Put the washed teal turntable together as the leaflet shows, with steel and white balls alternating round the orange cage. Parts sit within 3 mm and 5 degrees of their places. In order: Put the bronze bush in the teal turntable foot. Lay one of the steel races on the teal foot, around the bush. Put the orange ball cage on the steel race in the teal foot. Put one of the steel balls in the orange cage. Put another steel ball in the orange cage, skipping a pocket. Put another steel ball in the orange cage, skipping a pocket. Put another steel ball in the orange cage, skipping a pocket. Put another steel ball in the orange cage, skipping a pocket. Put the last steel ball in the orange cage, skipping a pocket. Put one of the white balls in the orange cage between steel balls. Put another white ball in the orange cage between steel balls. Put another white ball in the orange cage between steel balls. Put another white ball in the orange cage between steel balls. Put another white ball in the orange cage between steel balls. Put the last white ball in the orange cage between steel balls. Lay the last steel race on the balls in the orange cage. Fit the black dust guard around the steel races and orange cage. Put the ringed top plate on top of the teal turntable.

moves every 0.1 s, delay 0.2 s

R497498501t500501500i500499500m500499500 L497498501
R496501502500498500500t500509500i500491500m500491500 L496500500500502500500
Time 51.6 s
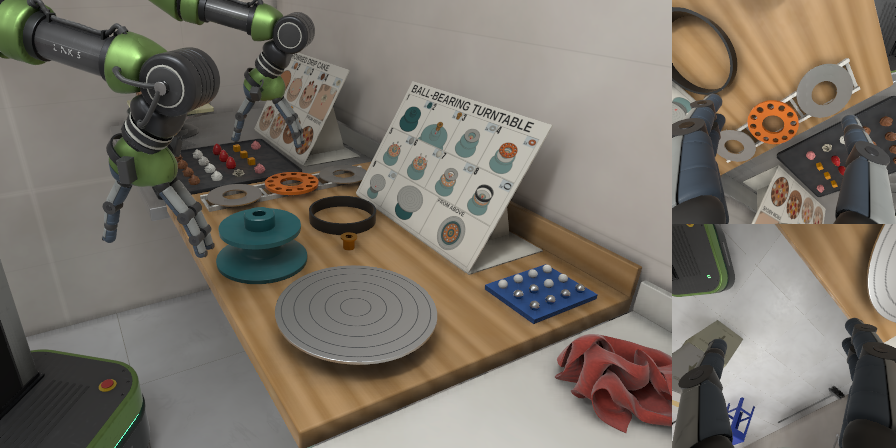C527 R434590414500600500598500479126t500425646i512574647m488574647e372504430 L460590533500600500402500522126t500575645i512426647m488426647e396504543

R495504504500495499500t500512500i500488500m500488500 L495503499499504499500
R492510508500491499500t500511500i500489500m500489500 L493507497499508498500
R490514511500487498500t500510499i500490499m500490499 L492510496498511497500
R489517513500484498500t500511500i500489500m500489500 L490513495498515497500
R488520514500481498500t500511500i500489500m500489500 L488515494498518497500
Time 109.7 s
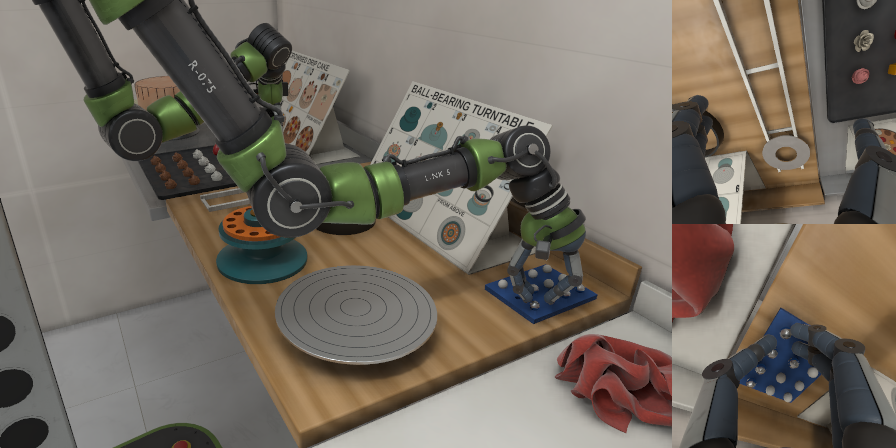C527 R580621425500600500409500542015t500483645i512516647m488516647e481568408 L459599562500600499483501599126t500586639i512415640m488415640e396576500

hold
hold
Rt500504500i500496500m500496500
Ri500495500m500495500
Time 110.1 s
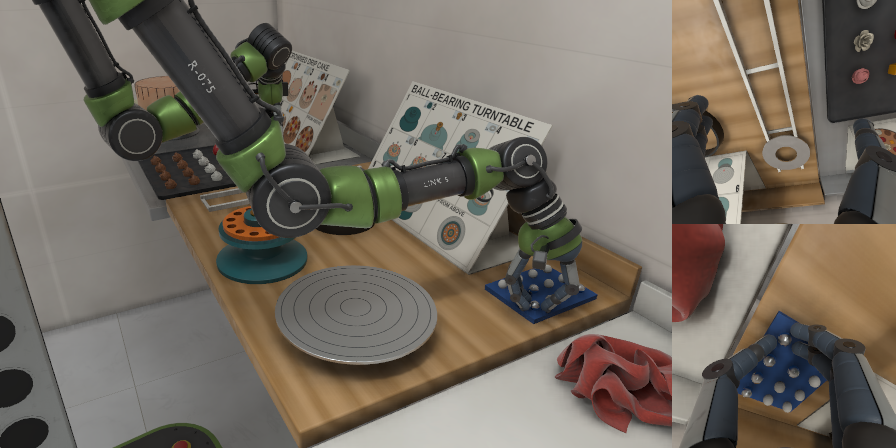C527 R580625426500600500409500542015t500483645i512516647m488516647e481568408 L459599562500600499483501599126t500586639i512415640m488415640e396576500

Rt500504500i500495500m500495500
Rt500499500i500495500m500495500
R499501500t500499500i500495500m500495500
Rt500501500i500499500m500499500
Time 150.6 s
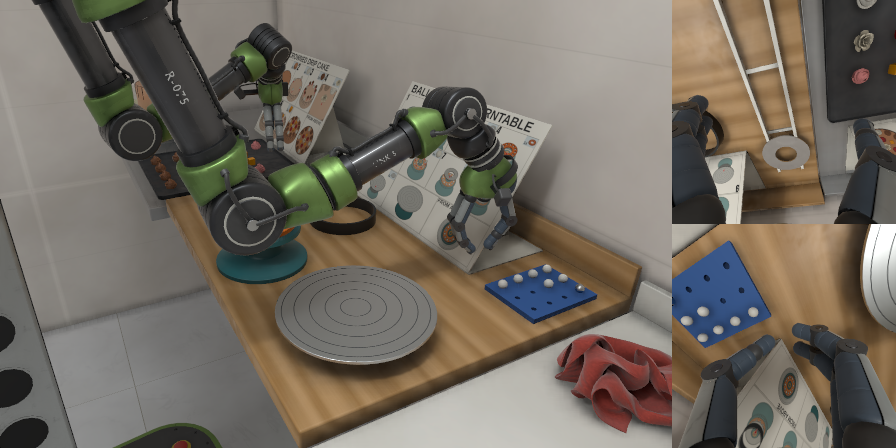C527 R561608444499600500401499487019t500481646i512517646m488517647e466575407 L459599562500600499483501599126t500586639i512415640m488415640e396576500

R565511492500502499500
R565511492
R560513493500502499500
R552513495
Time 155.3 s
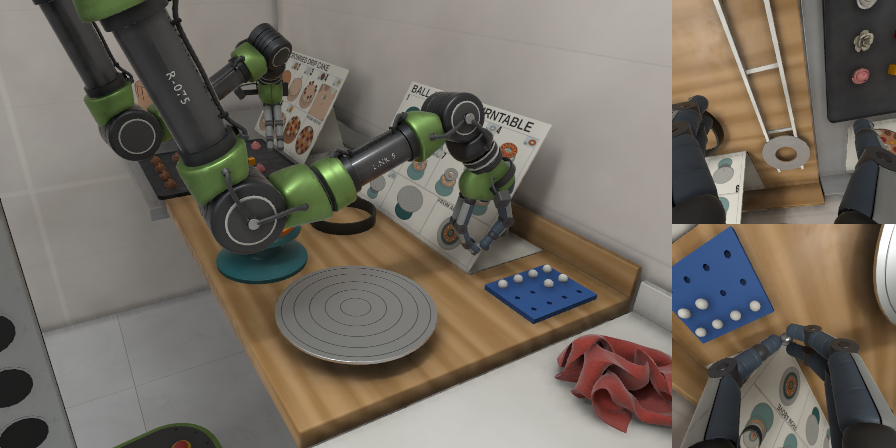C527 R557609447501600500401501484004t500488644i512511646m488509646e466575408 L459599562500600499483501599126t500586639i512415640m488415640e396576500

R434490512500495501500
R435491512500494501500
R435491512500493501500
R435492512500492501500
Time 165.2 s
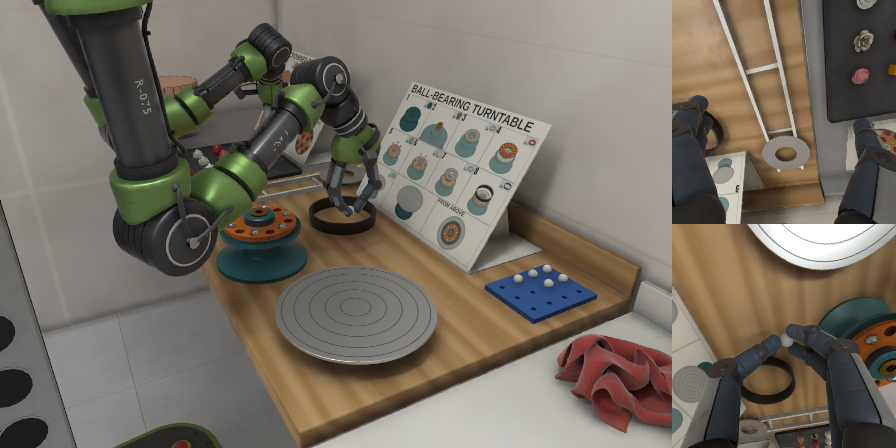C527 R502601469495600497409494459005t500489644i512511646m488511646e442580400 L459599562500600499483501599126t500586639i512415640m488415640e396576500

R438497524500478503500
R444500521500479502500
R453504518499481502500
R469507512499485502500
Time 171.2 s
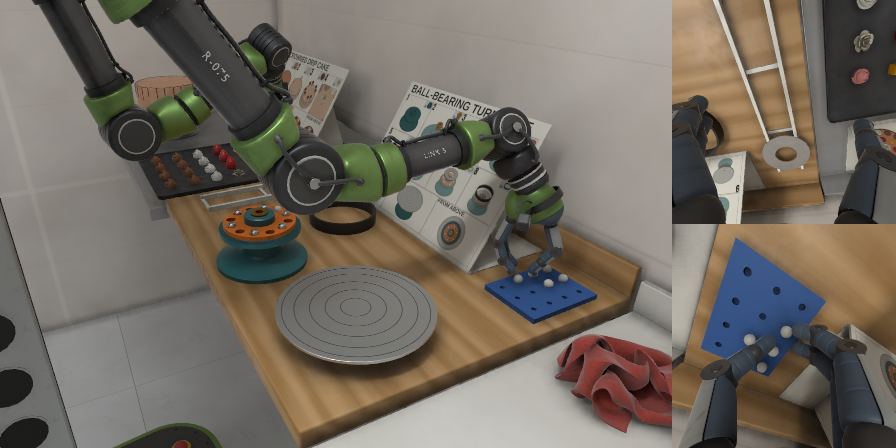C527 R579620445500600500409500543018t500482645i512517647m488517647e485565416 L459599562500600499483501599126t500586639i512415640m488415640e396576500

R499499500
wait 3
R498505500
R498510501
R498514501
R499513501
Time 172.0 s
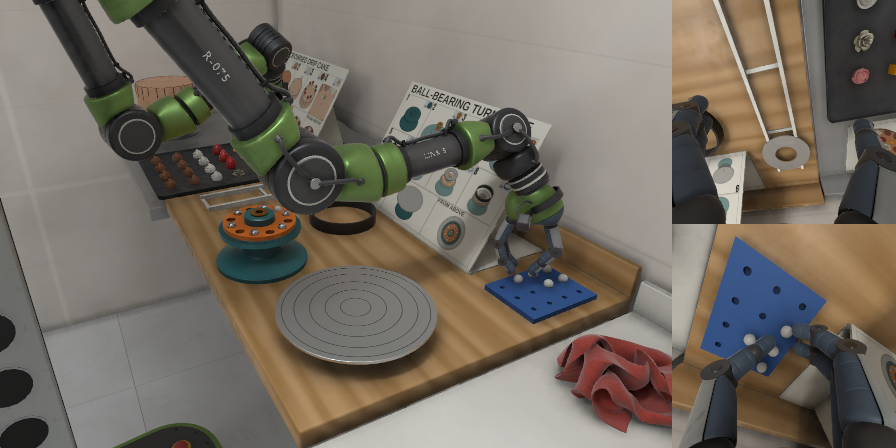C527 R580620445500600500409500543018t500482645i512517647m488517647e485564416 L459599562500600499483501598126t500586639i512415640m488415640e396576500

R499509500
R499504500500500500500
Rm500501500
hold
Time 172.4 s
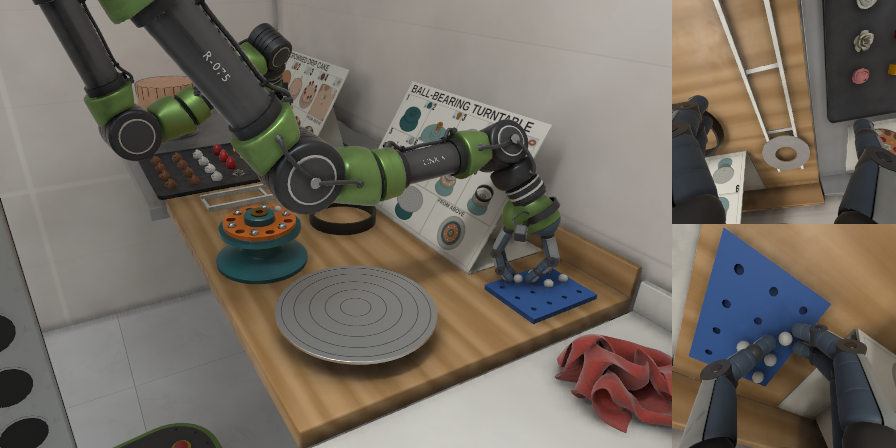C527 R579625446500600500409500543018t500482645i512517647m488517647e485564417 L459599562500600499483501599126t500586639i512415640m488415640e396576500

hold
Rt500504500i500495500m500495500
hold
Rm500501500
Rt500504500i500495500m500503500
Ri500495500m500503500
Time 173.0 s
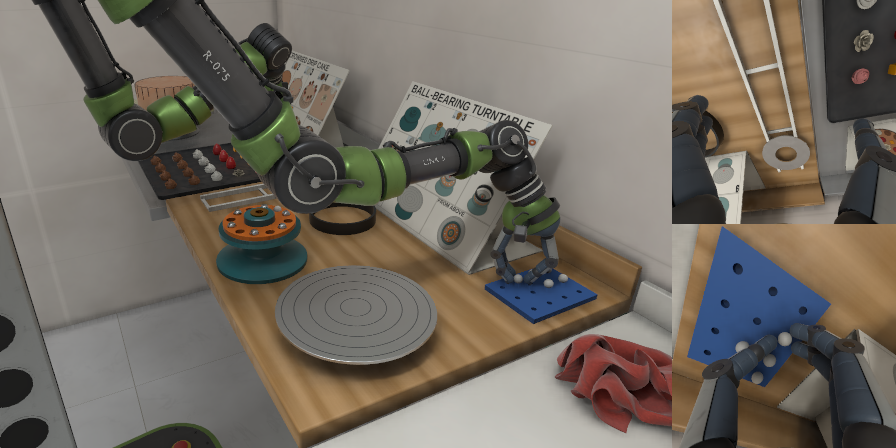C527 R579625446500600500409500543012t500485645i512514647m488514647e485564417 L459599562500600499483501599126t500586639i512415640m488415640e396576500

Rt500499500i500500501m500500501
Rt500502499i500498499m500497499
Rt500505497i500496497m500494498
Rt500508497i500494498m500493498
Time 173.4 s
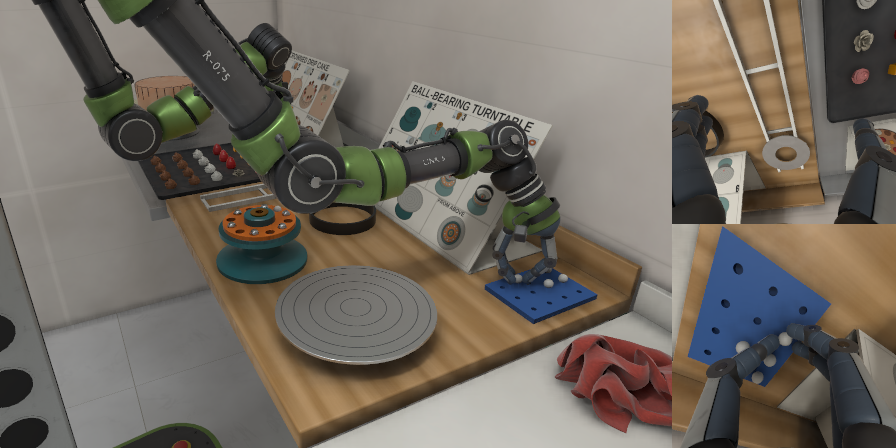C527 R579625446500600500410500543011t500486645i512511647m488516647e485564417 L459599562500600499483501599126t500586639i512415640m488415640e396576500

R499500499i500495498
R498495499t500505498m500498499
R498486499500499500500i500494497m500498499
R491476502500496500500
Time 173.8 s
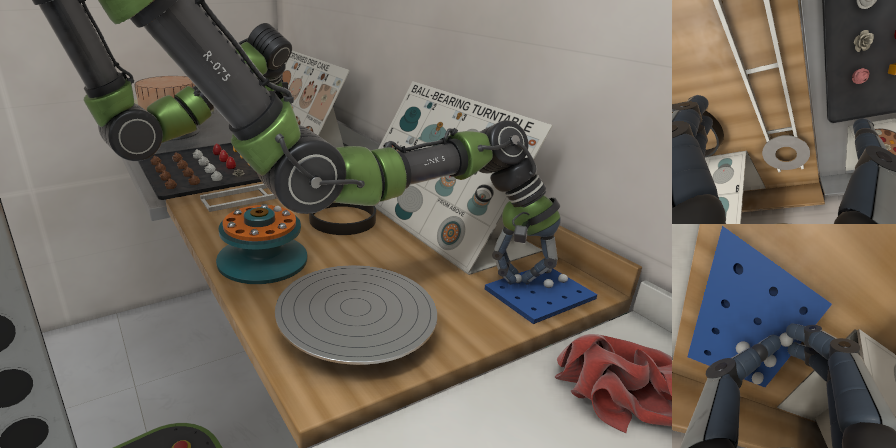C527 R579625446500600500409500543006t500488644i512511646m488511645e485564417 L459599562500600499483501599126t500586639i512415640m488415640e396576500

R479470506500491500500t500504499i500494498
R462472511500486500500t500503500i500495499m500499500
R448474515500483500500t500504499
R439479517500482500500i500494498m500498500
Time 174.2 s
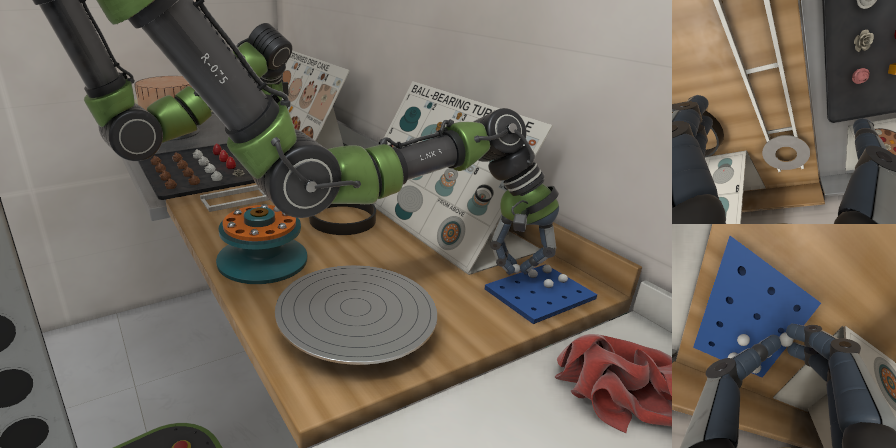C527 R577619446500600500408500539006t500488644i512511646m488511645e482566416 L459599562500600499483501599126t500586639i512415640m488415640e396576500

R435482518500483500500t500506498i500493497m500497499
R434485519500483501500
R434487519500484501500i500492497m500497499
R434488519500484501500t500506498
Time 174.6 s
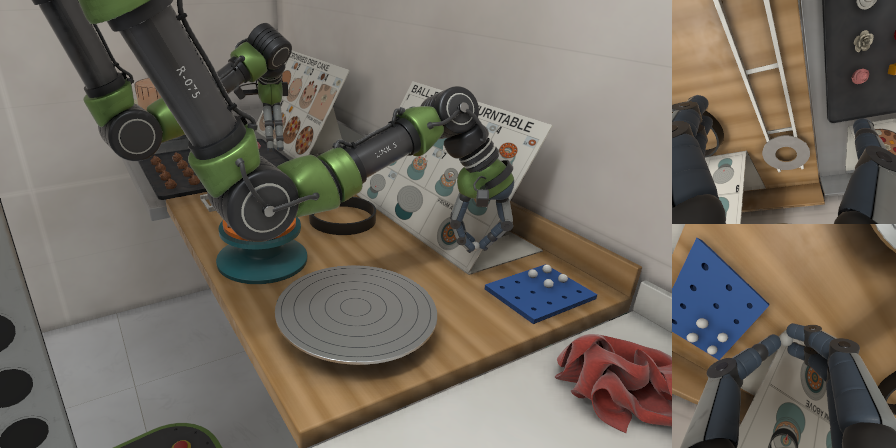C527 R557611452501600500402501519005t500488645i512511646m488510645e467574412 L459599562500600499483501598126t500586639i512415640m488415640e396576500

R434489519500484501500m500497499
R433489519500484501500
R433490519500484501500
R433491519500484501500
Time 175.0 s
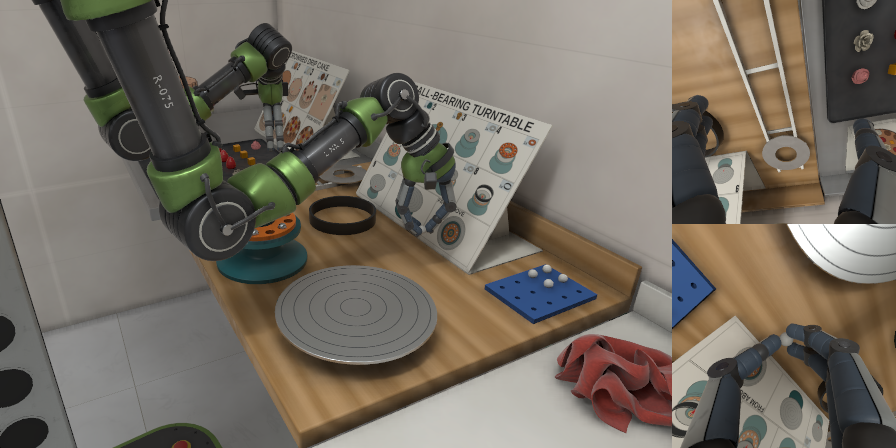C527 R534606459501600500400501499005t500488645i512511646m488510645e453578407 L459599562500600499483501598126t500586639i512415640m488415640e396576500

R433492519500484501500
R433493519500484501500
R433493519501484501500
R433494519501484501500
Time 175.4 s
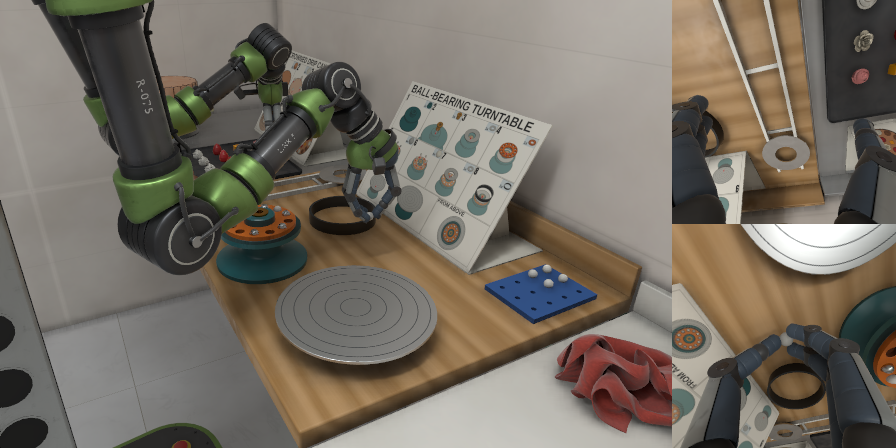C527 R511603466501600500402501480005t500488645i512511646m488510645e442580400 L459599562500600499483501599126t500586639i512415640m488415640e396576500

R433495519500484501500
R433496519500483501500
R433496520500483501500
R435499519500482501500
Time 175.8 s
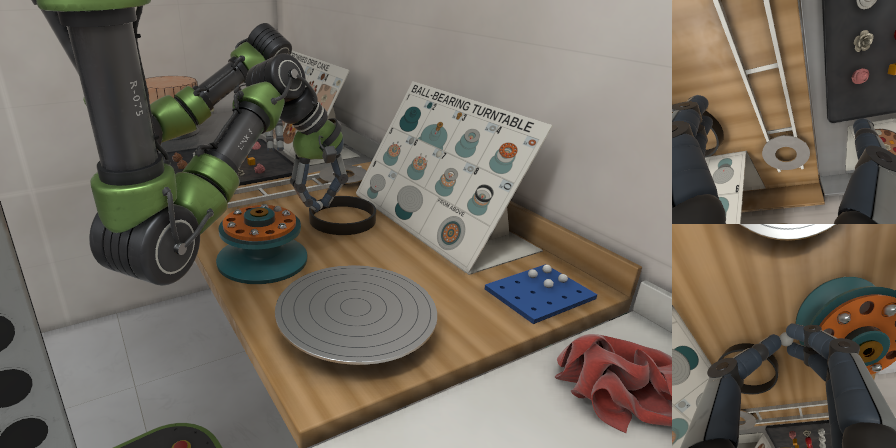C527 R488601472501600500408501461005t500488645i512511646m488510645e438580394 L459599562500600499483501599126t500586639i512415640m488415640e396576500

R438501518500482501500
R450505514501484501500
R467509509501487501500
R483512504500492501500
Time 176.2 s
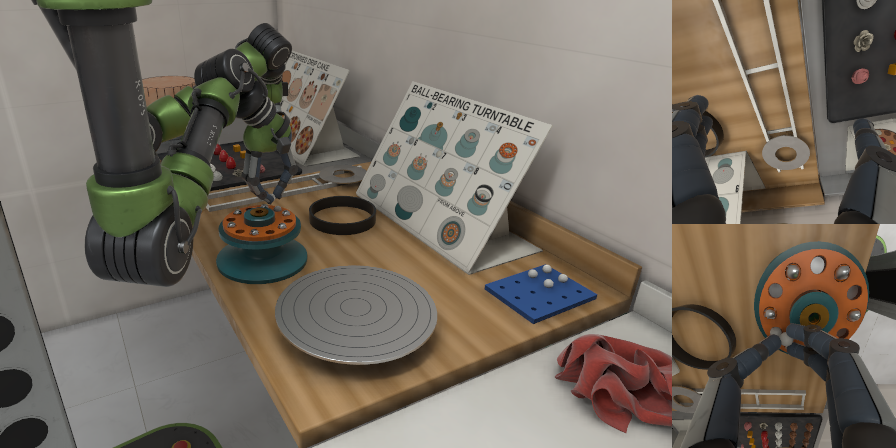C527 R465600479501600499418501442005t500488645i512511646m488510645e437580391 L459599562500600499483501599126t500586639i512415640m488415640e396576500

R493514501500496501500
R497512500
R499508499
hold
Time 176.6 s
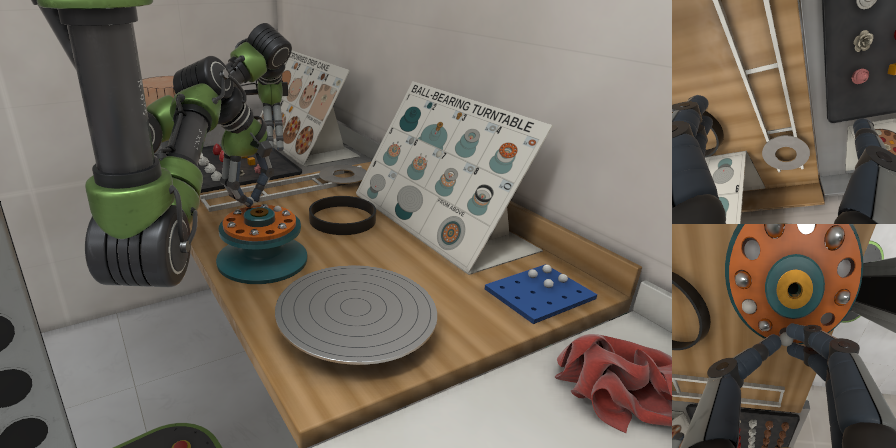C527 R456604482501600500426500433005t500488645i512511646m488510645e438580390 L459599562500600499483501599126t500586639i512415640m488415640e396576500

hold
hold
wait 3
Rt500503499i500496499m500498499
Rt500501500i500499500m500499500
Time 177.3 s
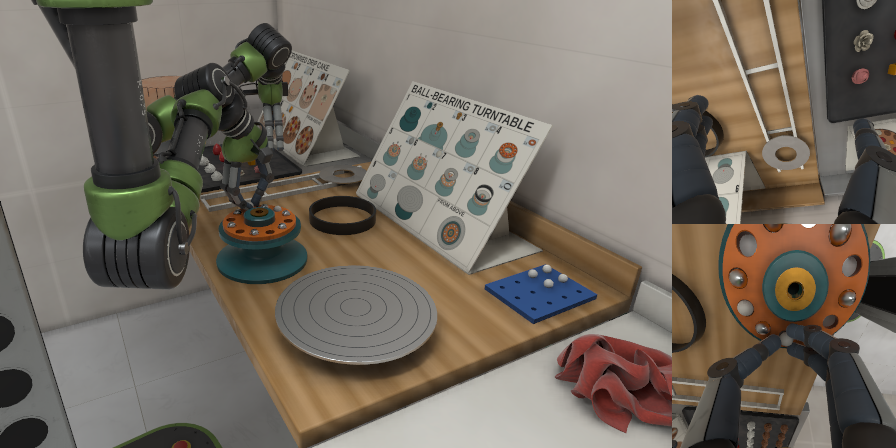C527 R456606482500600500426500433005t500488645i512511646m488510645e438580389 L459599562500600499483501598126t500586639i512415640m488415640e396576500

Rt500498500i500501500m500502500
Rt500497500i500503500m500503500
Rt500496500i500504500m500504500
hold
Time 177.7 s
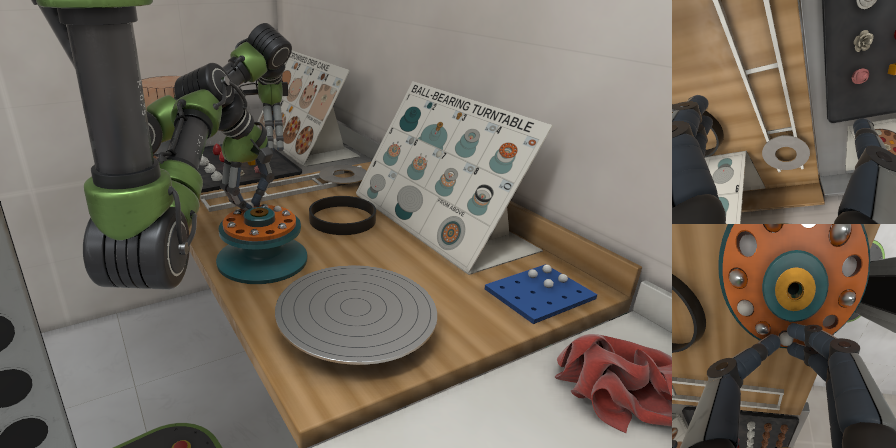C527 R456606482500600500426500433008t500487645i512512647m488511645e438580389 L459599562500600499483501598126t500586639i512415640m488415640e396576500

Rt500497500i500503500m500503501
Rm500503501
R499495500
R500486500
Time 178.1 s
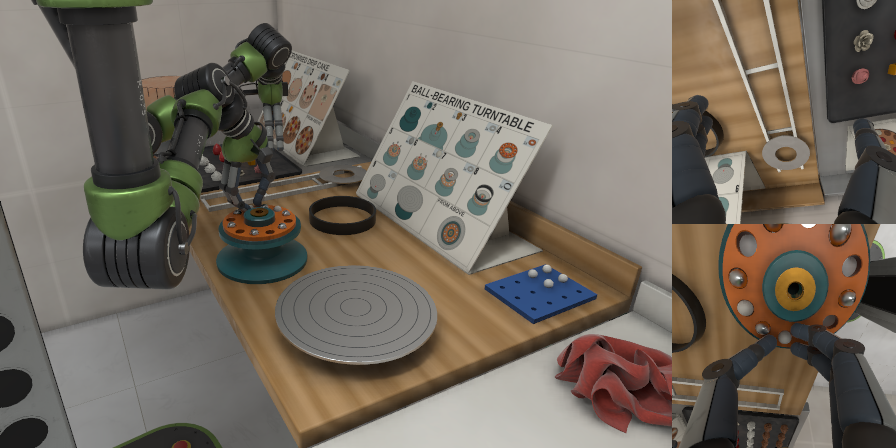C527 R456606482500600500426500433015t500483645i512516647m488515646e438580389 L459599562500600499483501599126t500586639i512415640m488415640e396576500

R506479497500502500500
R518477492500505500500
R534481486500508500500
R548487480500509500500
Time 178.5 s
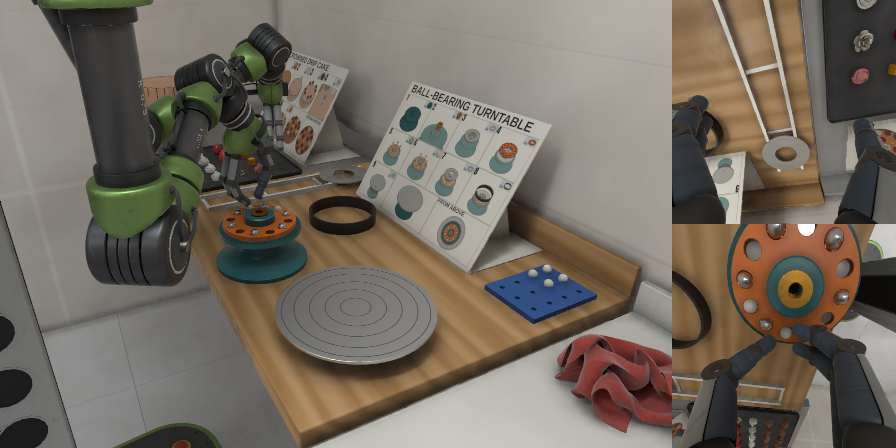C527 R457601481500600500425500433017t500482645i512517647m488516646e438580390 L459599562500600499483501599126t500586639i512415640m488415640e396576500

R558493478500509500500t500499501
R562497477500509500500
R564500478500509499500m500501500
R564502478500509499500
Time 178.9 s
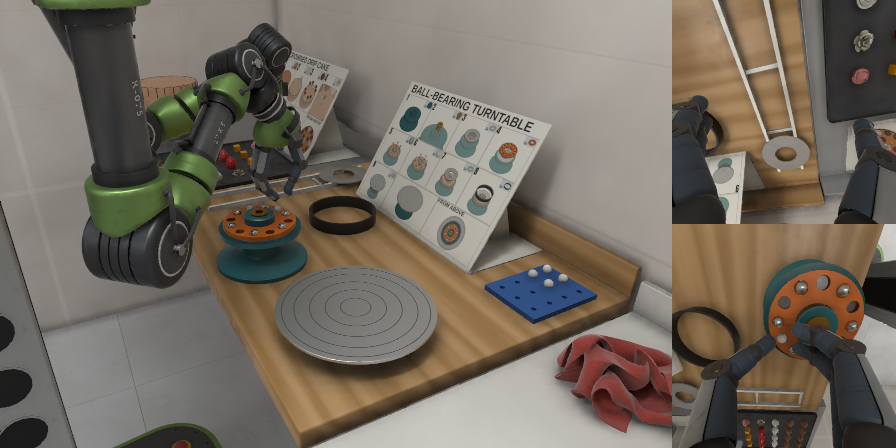C527 R474597475499600500419499442018t500482646i512517647m488516646e437580391 L459599562500600499483501599126t500586639i512415640m488415640e396576500

R564503479500508499500
R564504480500508499500
R565505481500508499500
R565506482499509499500
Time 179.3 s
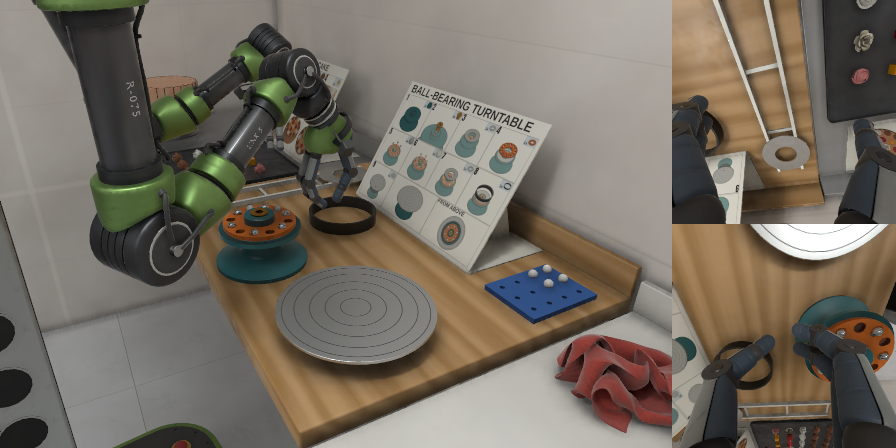C527 R497597468499600500413499451018t500481646i512517647m488517646e438580394 L459599562500600499483501598126t500586639i512415640m488415640e396576500

R566507483500509499500
R565507484500508499500
R565508484500508499500
R565508485500508499500
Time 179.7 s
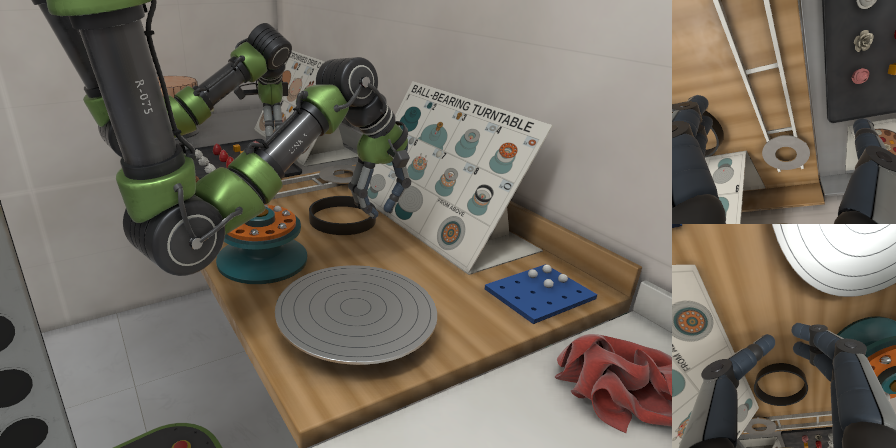C527 R521600462499600500408499460018t500481646i512517647m488517646e445579401 L459599562500600499483501598126t500586639i512415640m488415640e396576500

R566509486500508499500
R566510487500508499500
R565511487500508499500
R565512488499509498500
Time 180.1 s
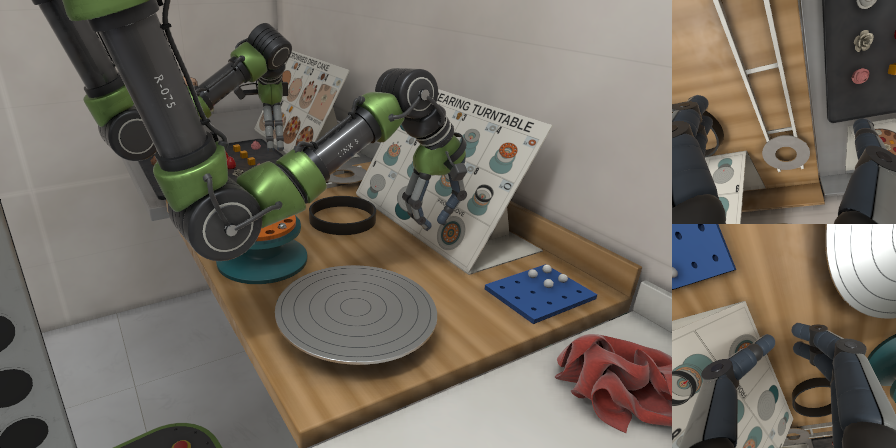C527 R544603456499600500405499469018t500481646i512517647m488517646e457577407 L459599562500600499483501599126t500586639i512415640m488415640e396576500

R565514489499509498500
R564515491500509499500
R561518493500509499500
R556522494500509499500
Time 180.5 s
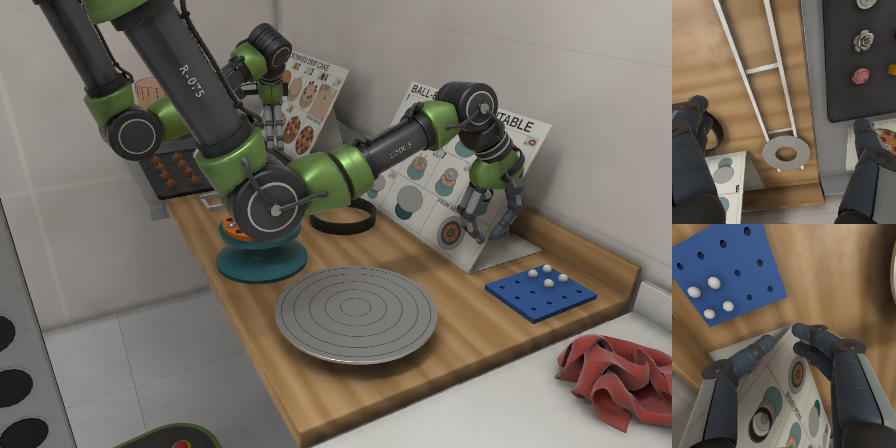C527 R567608452499600500402499479019t500481646i512517647m488517646e472572412 L459599562500600499483501599126t500586639i512415640m488415640e396576500

R543524496500508499500
R526524498
R510518500500503498500
R502510501
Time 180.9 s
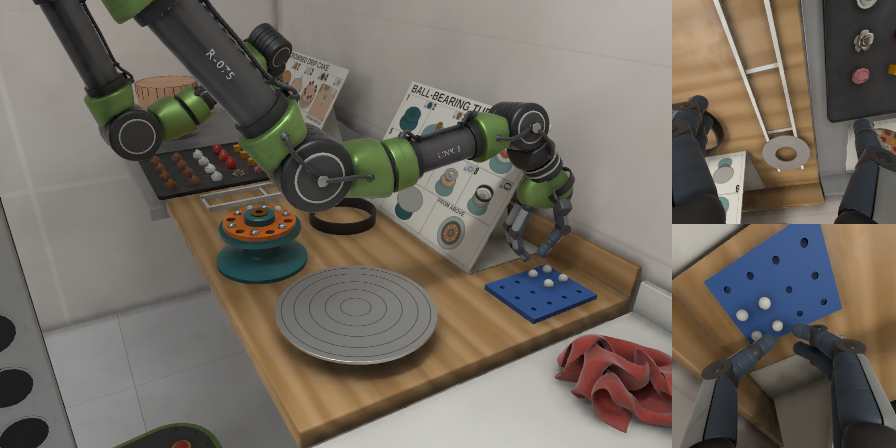C527 R586616450499600500401499490019t500481646i512517647m488517646e488563415 L459599562500600499483501599126t500586639i512415640m488415640e396576500

R499503501500501499500
hold
hold
hold
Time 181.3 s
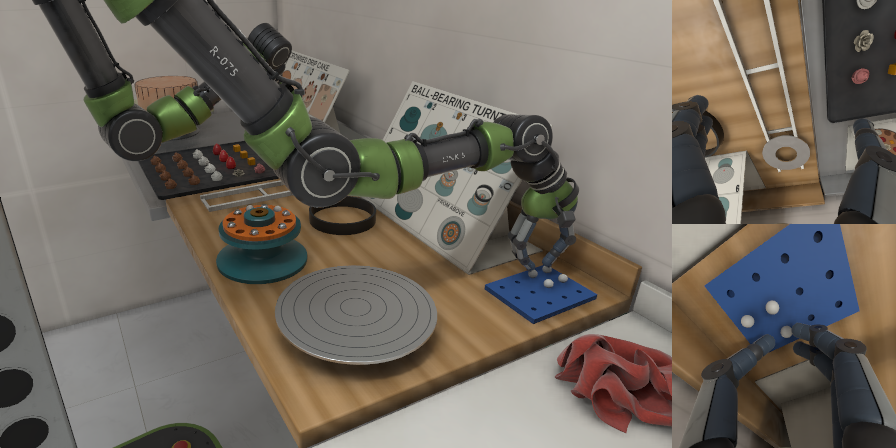C527 R588619450500600500400500492019t500481646i512517647m488517646e490561416 L459599562500600499483501599126t500586639i512415640m488415640e396576500

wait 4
R498499500
hold
hold
hold
R498505500t500503500i500497500m500497501
R498511500t500505498i500497499m500498499
R498515500t500503500i500498500m500498500
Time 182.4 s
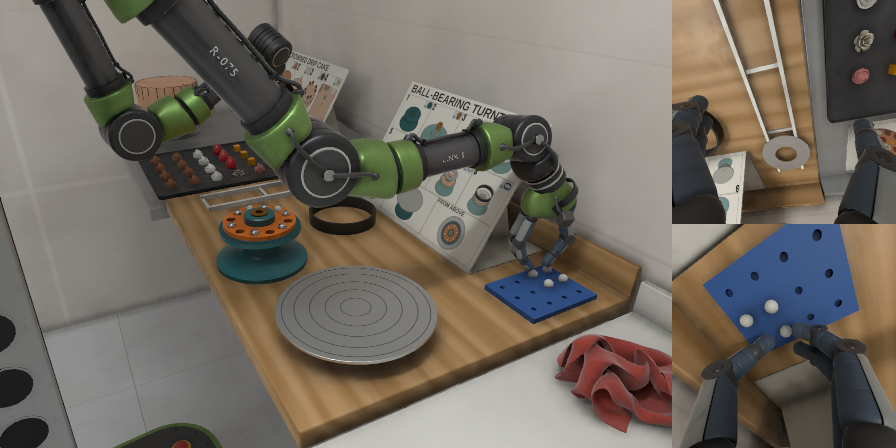C527 R587620450500600500400500492018t500481646i512517647m488517646e490561416 L459599562500600499483501599126t500586639i512415640m488415640e396576500

R498514500t500501500m500499500
R498509500
hold
hold
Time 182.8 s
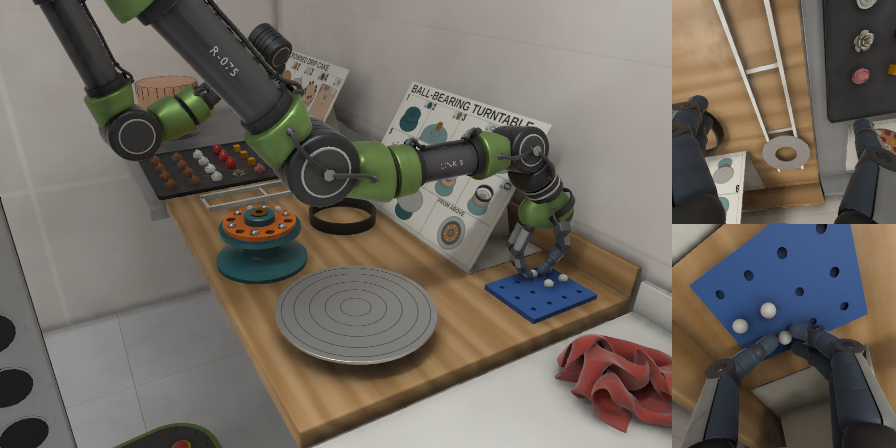C527 R587625450500600500400500492013t500485646i512515647m488515647e490561416 L459599562500600499483501599126t500586639i512415640m488415640e396576500

Rt500504500i500495500m500496500
Rt500505500m500495500
Rt500505500i500495500m500495500
Rt500499500i500499500m500495500
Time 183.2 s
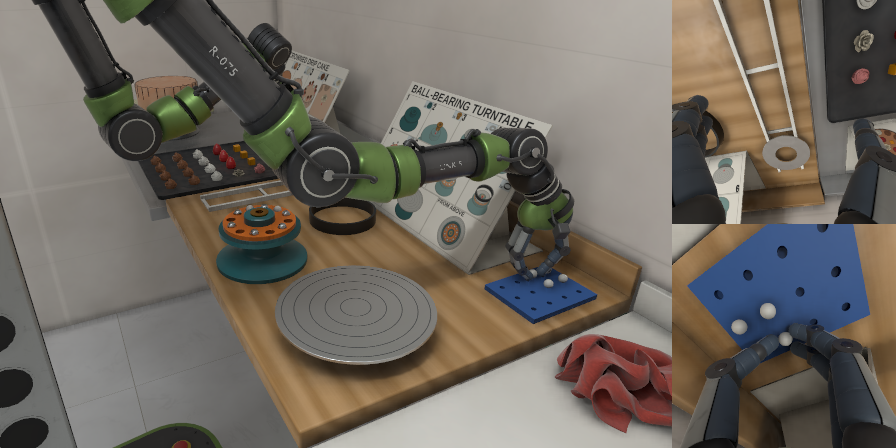C527 R587625450500600500400500492009t500486646i512513647m488513647e490561416 L459599562500600499483501599126t500586639i512415640m488415640e396576500

Rm500494500
Rt500505498i500496498m500498499
R499501499t500509497i500494498m500497498
Rt500512495i500492497m500496497
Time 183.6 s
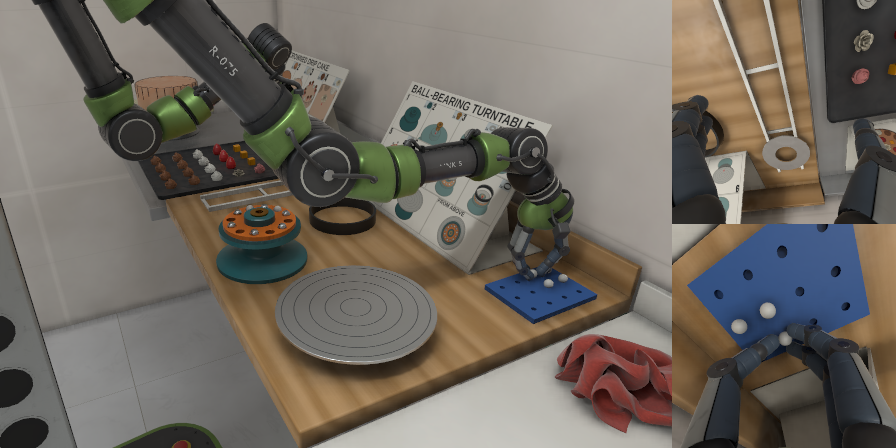C527 R587625450500600500400500492007t500486646i512512647m488509647e490561416 L459599562500600499483501599126t500586639i512415640m488415640e396576500

R499500499t500510496
R498493499m500495498
R497486499
R490480499500498500500
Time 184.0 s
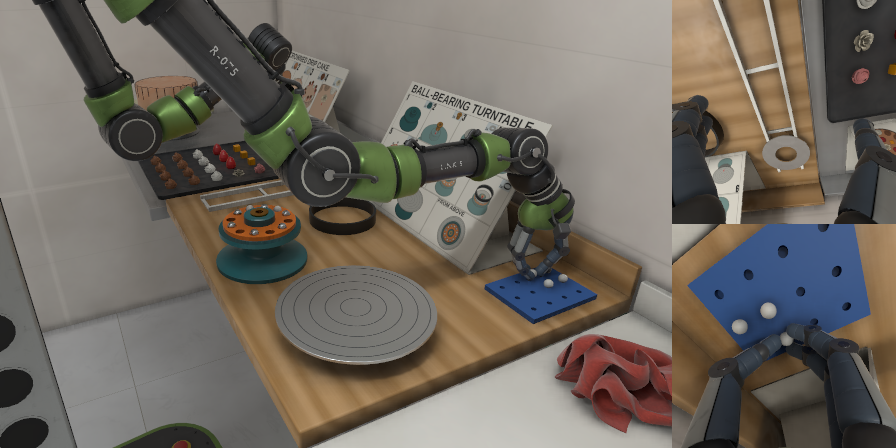C527 R587625450500600500400500492004t500489645i512511647m488509646e490561416 L459599562500600499483501598126t500586639i512415640m488415640e396576500

R480480500500496500500
R465480500500494500500
R452481501500494500500
R442482501500493500500
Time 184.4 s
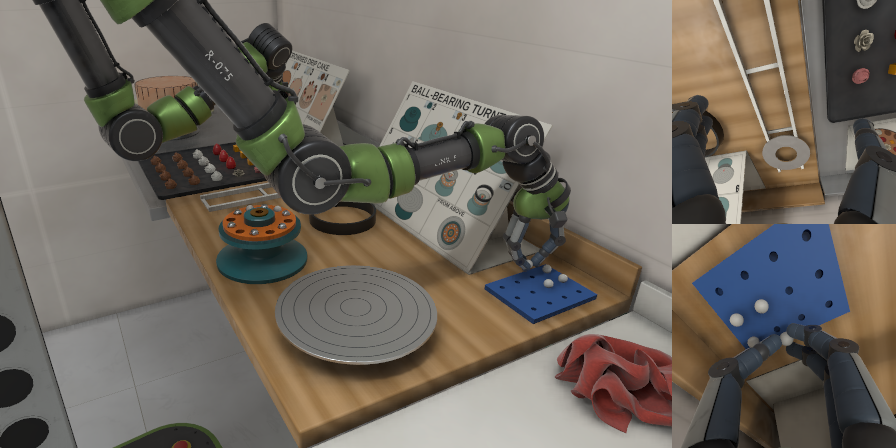C527 R583619450500600500401500489004t500489645i512512647m488509646e487564415 L459599562500600499483501599126t500586639i512415640m488415640e396576500

R437483503500493500500
R436485504500493501500
R436486505500494501500
R436487505500494501500
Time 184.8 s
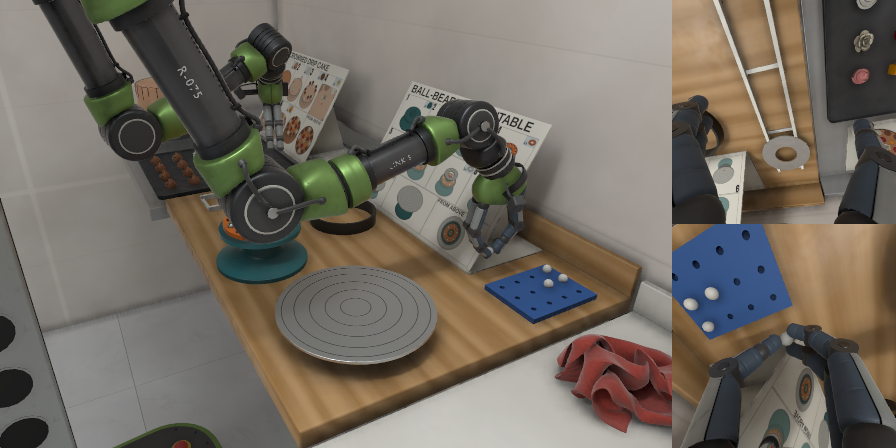C527 R563613451501600500402501481004t500489645i512512647m488509646e471572411 L459599562500600499483501598126t500586639i512415640m488415640e396576500

R436487505500494501500
R436487506500494501500
R436488507500494501500
R435489508500494501500
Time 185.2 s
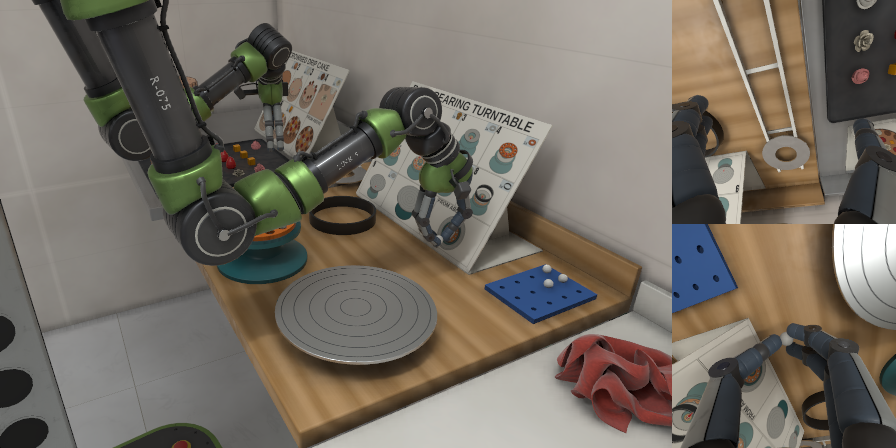C527 R541608453501600500404501473004t500489645i512512647m488509646e455578405 L459599562500600499483501598126t500586639i512415640m488415640e396576500

R435489508500494501500
R436489509500494501500
R436490510500494501500
R436491511500494501500t500508497i500491496
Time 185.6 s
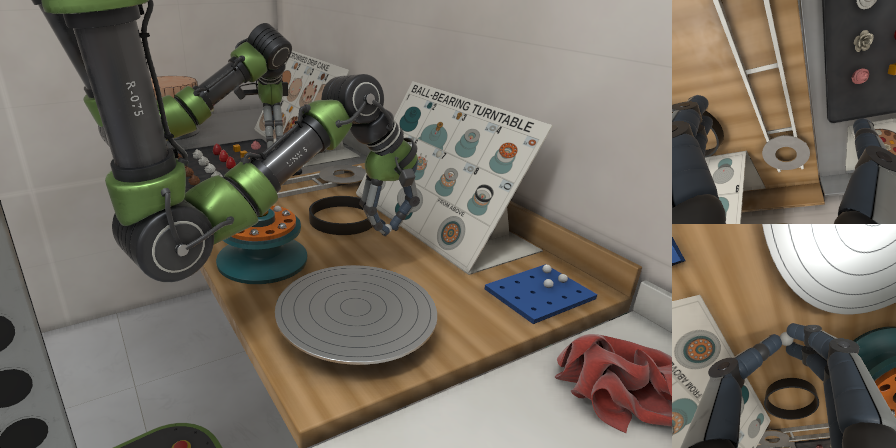C527 R518604456501600500406501466004t500489645i512512647m488509646e442580398 L459599562500600499483501599126t500586639i512415640m488415640e396576500

R436491511500494501500
R436491511500494501500
R436492512500494501500
R436493513500494501500
